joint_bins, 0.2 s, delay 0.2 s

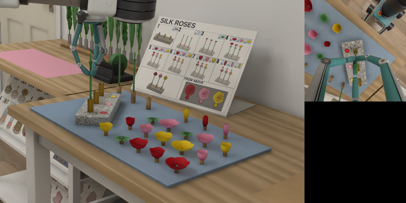R joints 87 40 -81 105 -93 97 148, 472 -96 162, 0 0 -100, -11 99 0, 1, tips 0 -5 199, 7 4 199, -7 4 199. Torso joints 350. Base. Camera -320 -1257 515, 64 71 -30, 76 -65 5

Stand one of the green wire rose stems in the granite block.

128 128 128 128 128 128 128 0 128 127 129 130 128 129 127 129 129 128 128 128 128
